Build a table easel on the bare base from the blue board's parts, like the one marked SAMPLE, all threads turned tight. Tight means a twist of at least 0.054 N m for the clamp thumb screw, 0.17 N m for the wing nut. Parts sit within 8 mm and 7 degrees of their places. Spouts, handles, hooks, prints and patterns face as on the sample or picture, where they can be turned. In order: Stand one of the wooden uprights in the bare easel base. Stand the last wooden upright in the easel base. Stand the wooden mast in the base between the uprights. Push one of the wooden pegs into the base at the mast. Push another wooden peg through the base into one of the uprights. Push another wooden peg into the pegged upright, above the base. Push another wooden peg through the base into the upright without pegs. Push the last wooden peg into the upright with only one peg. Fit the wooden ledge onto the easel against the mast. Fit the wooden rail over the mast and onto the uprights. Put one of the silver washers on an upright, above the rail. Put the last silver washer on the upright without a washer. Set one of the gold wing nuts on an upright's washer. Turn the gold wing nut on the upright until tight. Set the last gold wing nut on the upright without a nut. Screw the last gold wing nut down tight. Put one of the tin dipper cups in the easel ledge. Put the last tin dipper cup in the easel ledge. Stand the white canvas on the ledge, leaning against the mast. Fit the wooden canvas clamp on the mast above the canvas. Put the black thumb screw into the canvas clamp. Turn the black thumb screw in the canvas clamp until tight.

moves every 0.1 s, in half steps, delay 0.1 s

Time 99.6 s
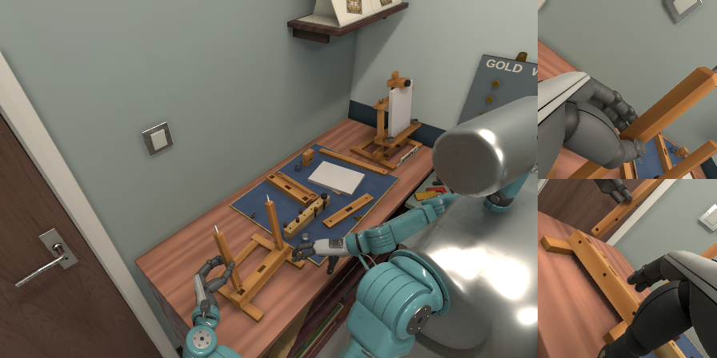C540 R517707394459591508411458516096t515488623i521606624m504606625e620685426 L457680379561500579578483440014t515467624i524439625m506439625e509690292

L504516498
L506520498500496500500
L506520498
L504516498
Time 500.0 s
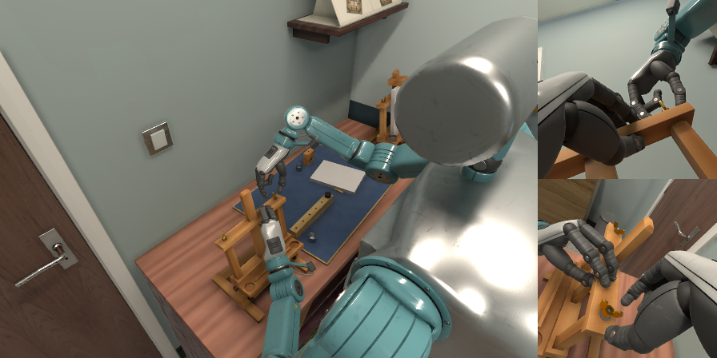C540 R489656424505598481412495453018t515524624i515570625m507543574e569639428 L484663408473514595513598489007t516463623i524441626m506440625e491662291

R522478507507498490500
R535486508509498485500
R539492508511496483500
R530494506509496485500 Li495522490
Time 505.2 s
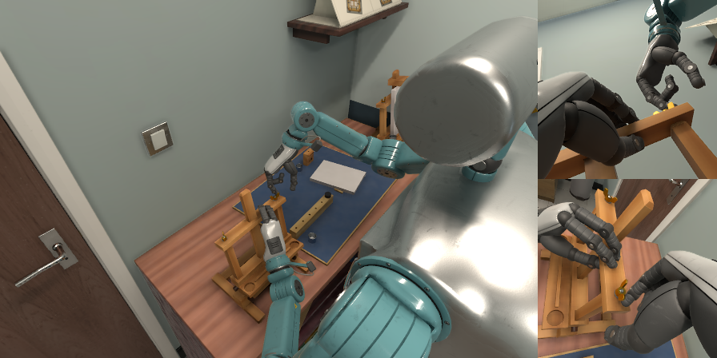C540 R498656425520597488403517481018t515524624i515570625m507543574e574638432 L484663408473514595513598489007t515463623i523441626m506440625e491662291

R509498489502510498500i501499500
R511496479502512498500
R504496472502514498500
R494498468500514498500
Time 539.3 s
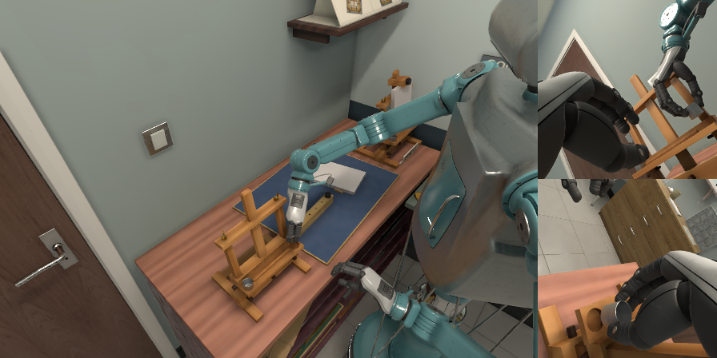C540 R504686408486599497476494403022t514529624i524566625m507565626e573638473 L532686370423544546540589481026t515474624i524433625m506433626e600653283

hold
hold
R500504500
R500510502
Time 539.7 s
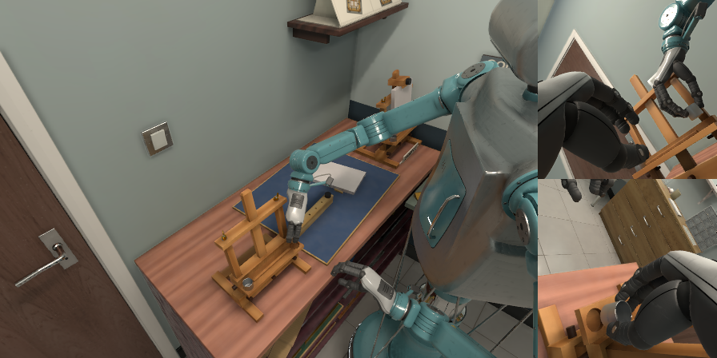C540 R504686408486599497476494403022t515529624i524566625m507565626e573638473 L532686370423544546540589481026t515474624i524433625m506433626e600653283

R502518502498500502500
R502522500
R502524500
R502522500
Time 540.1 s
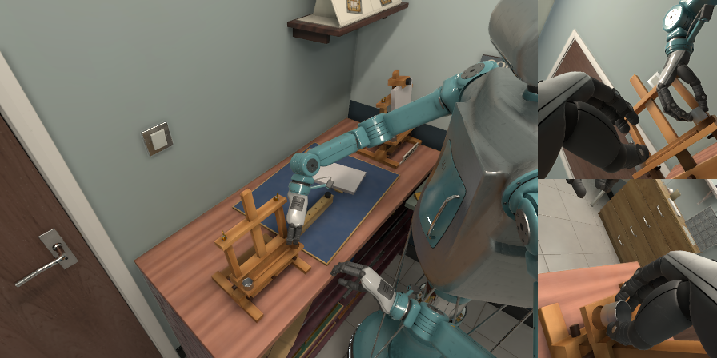C540 R504690408485599496476493403022t515529624i524566625m507565626e574639472 L532686370423544546540589481026t515474624i524433625m506433626e600653283

R502518500
R502512500
R500508500
R500506500
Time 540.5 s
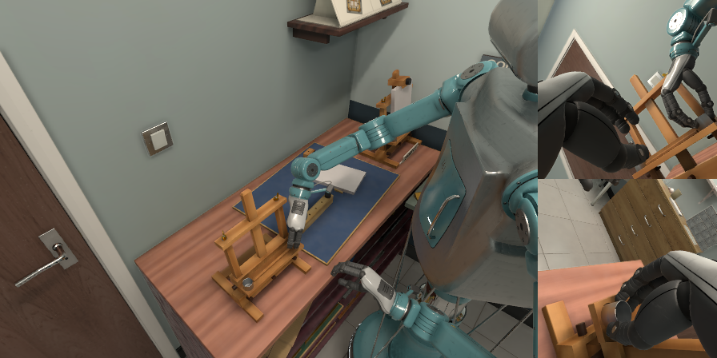C540 R504694408485599496476493403022t515529624i524566625m507565626e575641471 L532686370423544546540589481026t515474624i524433625m506433626e600653283

hold
hold
hold
Rt501504499i499498500m500498499 L500490496502502500500t500506500i500495500m500494499
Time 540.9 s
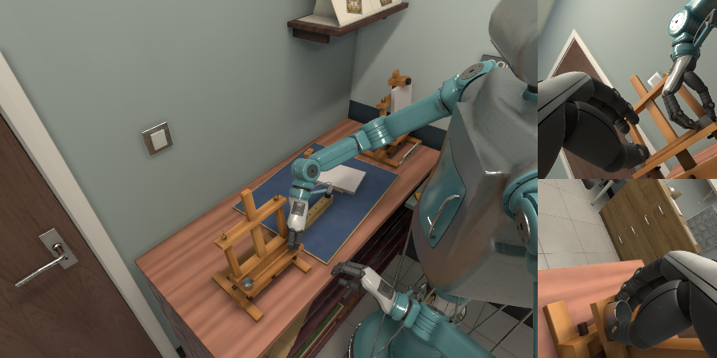C540 R504694408485599496476493403022t515529624i524566625m507565626e575641471 L532686370423544546540589481026t515474624i524433625m506433626e600653283

Rt499500500i500499500m500499500 L500476492504504500500t500507500i500493500m500493499
Rt500499500i500501500m500501500 L501452486508508502500m500493500
R498500502t500498500i500502500m500502500 L501432480514512501500
Rt500498500i500503500m500503500 L501418476516514501500
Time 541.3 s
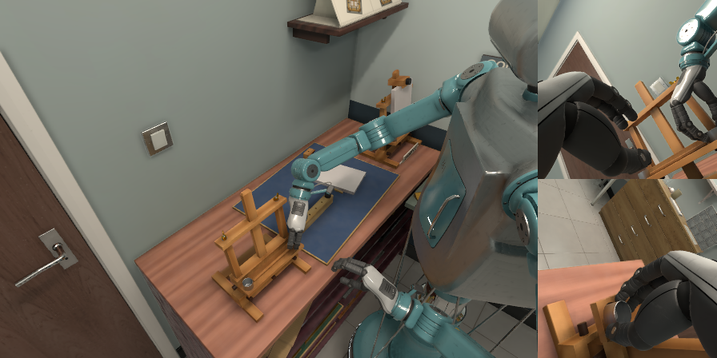C540 R504694408485599496476493403025t515527625i524567625m507566626e575641471 L532678368425542551539590483038t515480624i524426625m506426625e599650279

R500498500t500497500i500503500m500504500 L500412474516516501500
R500482500t500495500i500506500m500508500 L500414474516514503500
R500466500i500504500m500506500 L499424478516512503500
R509454489i500502500m500503500 L499444484512510501500
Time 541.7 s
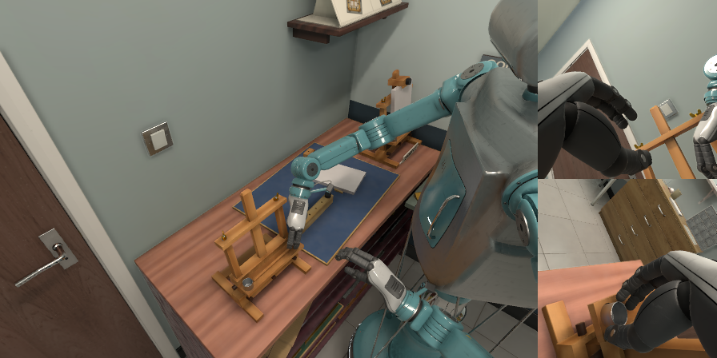C540 R504692408485599496476493403034t515523625i524572625m507572626e574640471 L533660363431535563537592490039t515480624i524426625m506425625e593638268

R523450481500502500500 L499466490506506502500
R528442494504508496500e502480530 L500484494504502502500
R525434521508514492500
R520426541509520489500m500499500 L500500500500500500500
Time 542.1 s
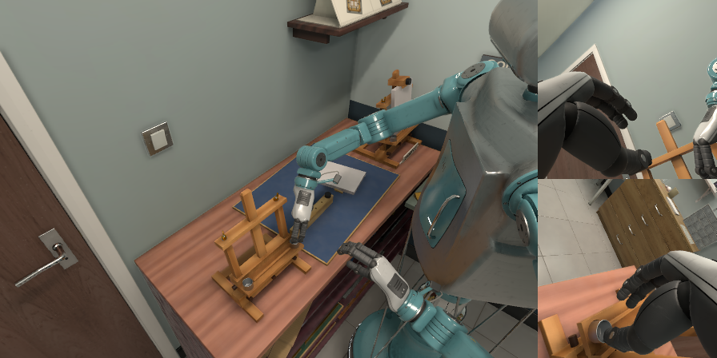C540 R508680407486599499472495404037t515521625i524573625m507573626e574638476 L533653361433531568536593493040t515480624i524426625m506425625e590632264

R519422551511524489500
R517424553513524489500
R515432549513522489500
R510450535510516491500
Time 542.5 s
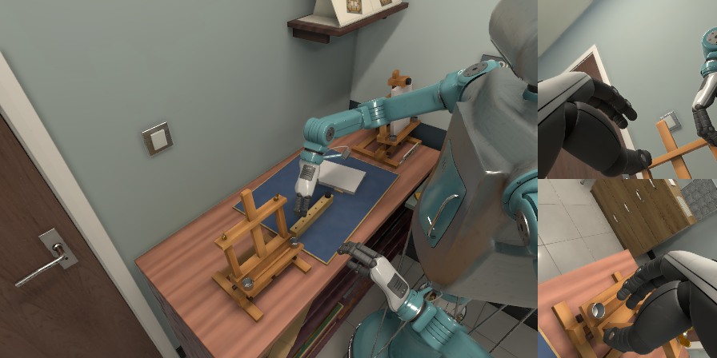C540 R513664418494599509456506410037t515521625i524573625m507572626e574630484 L533653361433531568536593493040t515480624i524426625m506425625e590631264

R507468522506510494500
R503486510
R500496504500502500500
hold
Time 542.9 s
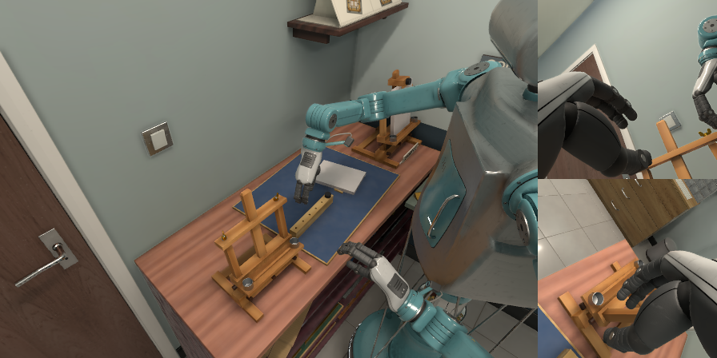C540 R514659422498599513451510414037t515521625i524573625m507572626e573626487 L533653361433531568536593493040t515480624i524426625m506425625e590631264

R500500500
B500501499
B500501494
L500500500 B501503484
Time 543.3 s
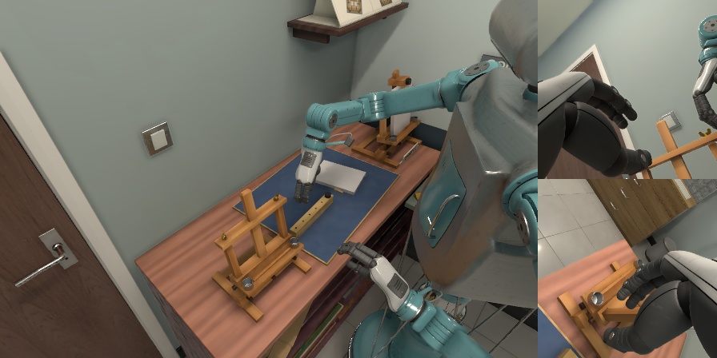C540 R514658423498599513450510414037t515521625i524573625m507572626e574626487 L533653361434531568536593492040t515480624i524426625m506425625e590631264

B501505472
B501506460
B502508450
B502510441
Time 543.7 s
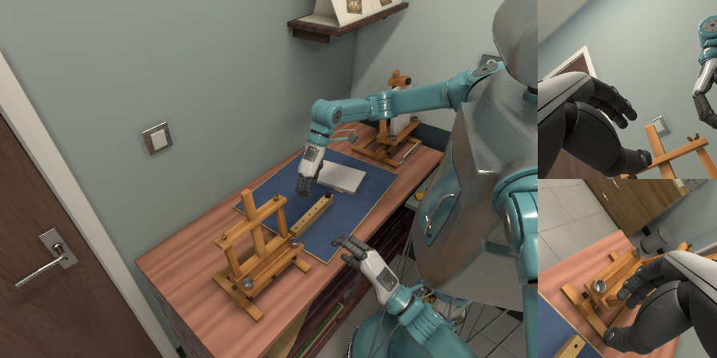C540 R518658431499599513442510419037t515521625i524573625m507572626e581626489 L530653368440531574535593489040t515480624i524426625m506425625e579632265

B502511434
B503511429
B503512426
B503512424
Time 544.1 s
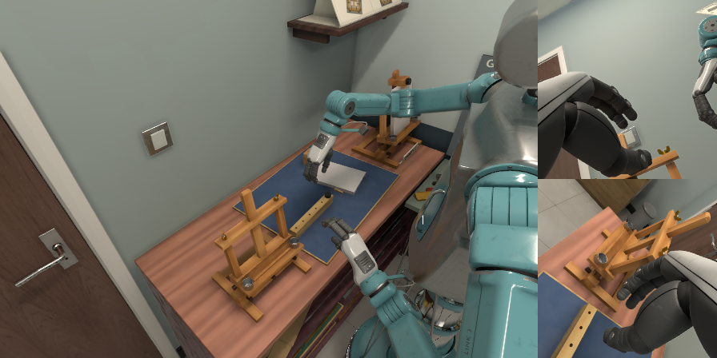C540 R527658446502599513427510433037t515521625i524573625m507572626e600626490 L526653382457531585532593482040t515480624i524426625m506425625e554632271

B503512424
B503512426
B503512429
B503511435
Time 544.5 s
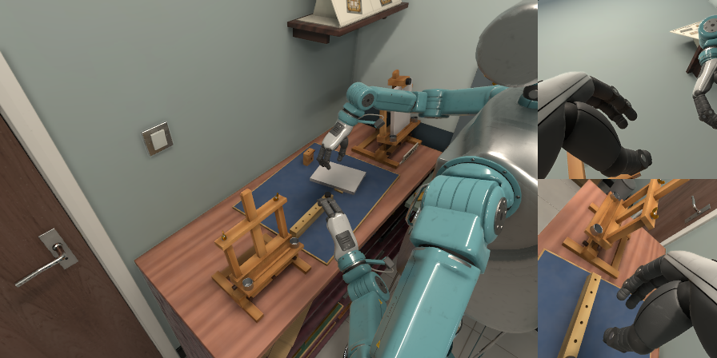C540 R541658461505599512413510451037t515521625i524573625m507572626e623626487 L525653399477531592527593475040t515480624i524426625m506425625e527632284

B502509442
B502508451
B501506461
B501505472
